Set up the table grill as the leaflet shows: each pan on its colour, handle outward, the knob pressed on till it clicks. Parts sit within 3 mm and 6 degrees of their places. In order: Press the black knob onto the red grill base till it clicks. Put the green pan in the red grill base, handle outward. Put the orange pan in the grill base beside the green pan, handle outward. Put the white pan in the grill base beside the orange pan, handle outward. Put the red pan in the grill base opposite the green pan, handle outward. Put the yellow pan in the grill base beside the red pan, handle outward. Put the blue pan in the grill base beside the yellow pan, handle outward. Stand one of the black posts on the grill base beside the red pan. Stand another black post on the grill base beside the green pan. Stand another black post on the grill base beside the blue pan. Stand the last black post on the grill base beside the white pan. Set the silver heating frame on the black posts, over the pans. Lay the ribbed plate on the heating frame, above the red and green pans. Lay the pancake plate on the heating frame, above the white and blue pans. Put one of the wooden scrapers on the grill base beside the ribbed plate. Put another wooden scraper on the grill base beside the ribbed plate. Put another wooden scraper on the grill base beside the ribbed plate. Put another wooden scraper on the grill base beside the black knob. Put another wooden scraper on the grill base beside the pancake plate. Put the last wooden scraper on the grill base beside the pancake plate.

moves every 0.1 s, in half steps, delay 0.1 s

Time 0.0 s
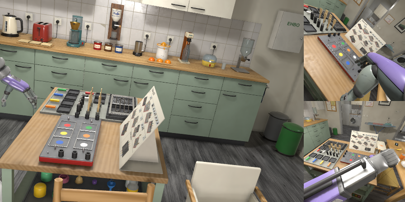C520 R382633526500600500594500533093t515490622i521603619m504605623r487605619l472601598e340590531

hold
R500498500
Ri501500500r500493502l500498501
Ri502500500m501500500r500464501l501481507
Rm502500500r501442485l504457503
Rm502500500r503438464l509439482
Ri501500500r504460461l509451468
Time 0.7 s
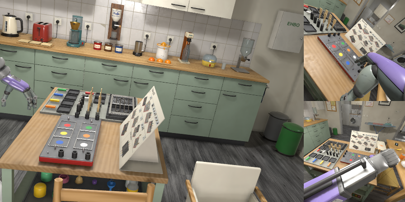C520 R382633526500600500594500533093t515490622i523603619m505605623r487572621l473582605e341589531

Rr503483471
Rl503492483
Rl502498494
R505498514t500504500i500497501m500496500r500500497l501499497
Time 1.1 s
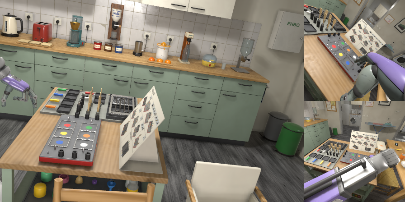C520 R382633526500600500594500533093t515490622i524603619m506605623r491532580l481533574e340589531

R513494536t500507500i500494502m500493500
R523496562t500510500i500491503m500490500r500500499l501500499
R533504586500498500500t500511500i500492502m500489500
R539510599t500511500i500491502m500489500
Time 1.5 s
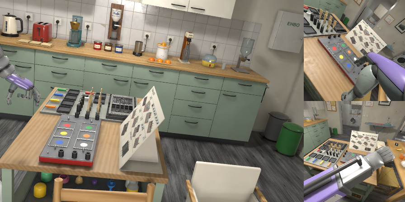C520 R385632533500600500595500533086t515497622i524598621m506599623r491532578l481532571e342589537

R541514602500498500500t500512500i500491501m500489500
R541516605t500510500i500490501m500489500
R538516605502498499500t500507500i500489500m500490500
R537514606t500506500i500495500m500495500
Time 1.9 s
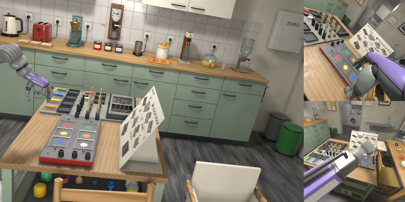C520 R393635554499600499594501534060t515510622i524586623m506585623r491532578l482532571e349592555

R536514604502498499500t500505500i500496500m500497500
R536516604t500498500i500498500m500497500
R534518606500498500500t501510498i499491499m500490498r500499496l501500497
R531516606t500498500i500499500m500499500r500499500l501500500
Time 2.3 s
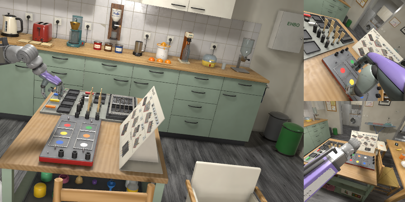C520 R401639577500600500594500535048t515516622i524580623m506579623r491532578l482532571e355595574

R530516607502498499500t500501500
R528516608r500500501
R525514608i500501500
R523514608502498499500
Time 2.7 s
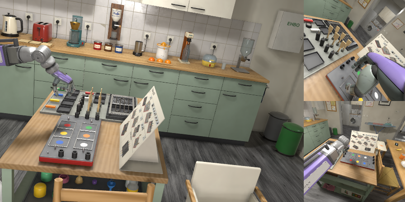C520 R408643600499600499593501536046t515517622i524578623m506577623r492531578l482532570e360598592

R521516609
R518516609502498499500
R517516610
R513516609502498499500
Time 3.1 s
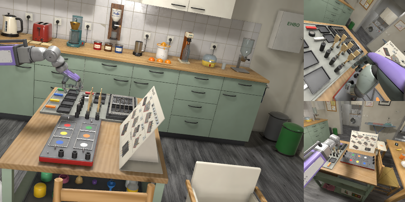C520 R413646624500600499593501537046t515517622i524578623m506577623r492531578l482532570e364601611

R513516609
R510514608502498499500
R507514608
R504516608
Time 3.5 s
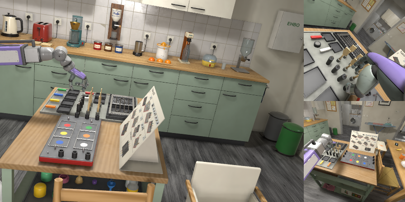C520 R415650647500600499592500538046t515517622i524578623m506577623r492531578l482532570e367604630

R504518608502498499500
R503518609
R503520609500498500500
R501526605501498502500
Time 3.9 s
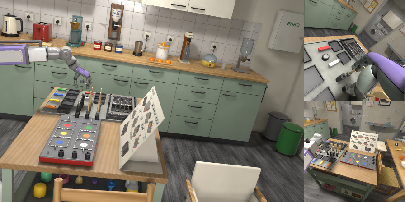C520 R416654671500600499592500539046t515517622i524578623m506577623r492531578l482532570e368607649

R501532605
R501542595502498499500
R500554582502498499500
R500556558
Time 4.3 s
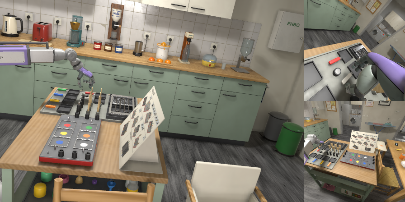C520 R417661694500600499592501540046t515517622i524578623m506577623r492531578l482532570e370613668

R500550527
R500532506
R499512498
hold
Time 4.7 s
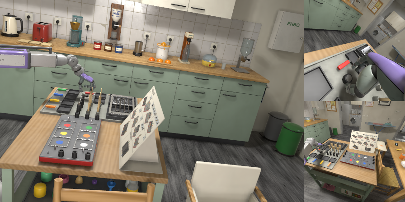C520 R417672702500600500591500541046t515517622i524578623m506577623r492531578l482532570e371621675

hold
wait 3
R499496496
hold
hold
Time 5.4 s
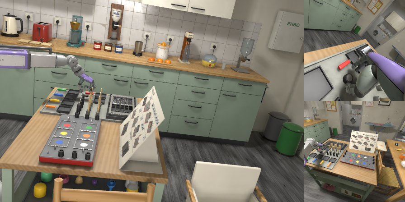C520 R417672702500600500591500541046t515517622i524578623m506577623r492531578l482532570e371622675

R500500497
R500510494
R500520494t500502500i500498500m500499500
R500526494t500504499m500498499
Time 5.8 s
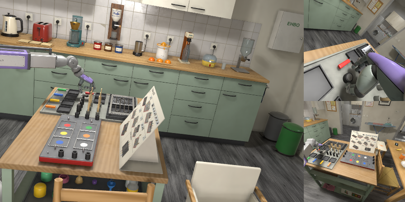C520 R417674702500600500591500541046t515517622i524578623m506577623r492531578l482532570e371622675

R499524496t500509499i500496500m500495499r500499497l501500498
R499518498t500501500i500499500m500499500r499500500l500501500
R499510498
Rr500501501l500500502
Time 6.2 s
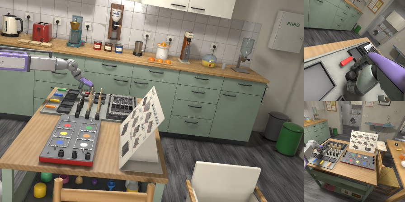C520 R417679701500600500591500541037t515522622i523575623m506574622r491531577l482532569e371627674

hold
Rt500501500i500499500m500499500
Rt500505500i500496500m500495500
hold
Rt500505500i500496500m500495500
Rt500504500i500496500m500495500
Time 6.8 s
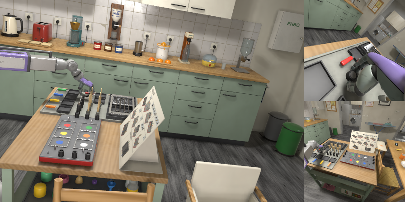C520 R417679701500600500591500541034t515523622i524573623m506572623r492532578l482532571e371627674

Rt499504500i500496500m500495500
Rt499504500i500496500m500495500
Rt500499500i500495500m501500500
Rt501508497i500496499m500496498r500499498l501500499
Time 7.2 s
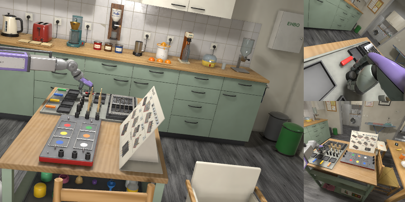C520 R417679701500600500591500541027t515526622i524569623m506568623r492532578l482532571e371627674

Rt502518494i499493498m500492496r500499496l501499497
Rt503523492i499492498m499490496l502499496
Rt502517495i499493499m500492498r500499496l502499496
Ri499492498r500499496l502500496
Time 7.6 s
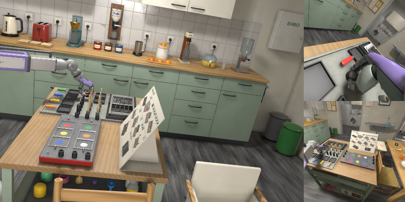C520 R417679701500600500591500541024t515528621i524568623m506567622r492531576l482531568e371627674

Rm500492497r500499496l502500496
Rm500491497r500499496l501499496
R500494497t501517494i498491498r500499496l501499496
R500476497r500499496l500500497
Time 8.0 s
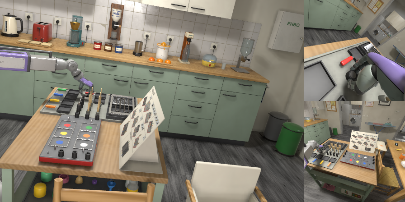C520 R417679701500600500591500541024t516528621i524568623m506567623r492530572l484530563e371627674

R499452493t502518494m499490496r500499496l500500498
R499430474500504500500i499490498r500499496l500500498
R499420453500508500500r500499496l500501498
R498428428500512500500t502520493i499489498m500490496r500500496
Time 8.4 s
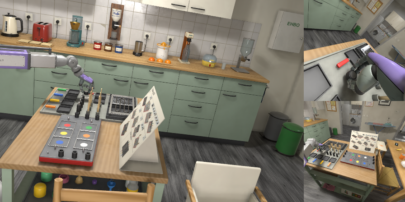C520 R417670699500600500592500540024t516528621i523568623m506566623r492528568l483530559e371620673

R499442411500514500500t502522492i499488498m500489496l500501499
R500458399500516500500
R499472395500518500500i498488497r500501498l501500500
R497484391500518500500
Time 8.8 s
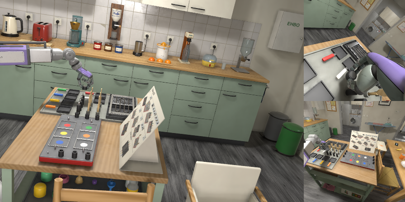C520 R417657682500600500595500530024t516528621i524568623m506566622r492528565l483531557e368610660

R498490388498520501500
R500494388498520501500
R502496390500520500500
R500498388500520500500
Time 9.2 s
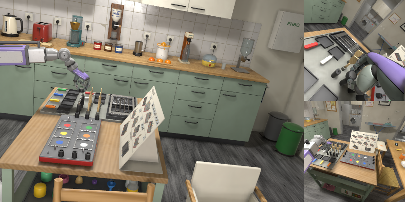C520 R417655659500600501599500517024t516528622i523567623m506566622r492529564l483531556e366608643

R498500388497518500500
R499500389497518500500
R499500389498520501500
R499500392498520501500
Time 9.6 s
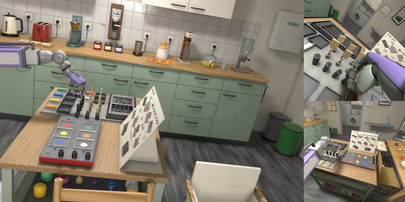C520 R417655635500600501600500503024t516528622i523567623m506566622r492529564l483531556e365608627

R499500389499518498500
R499500389499518498500
R499500389498520501500
R499498389498520501500
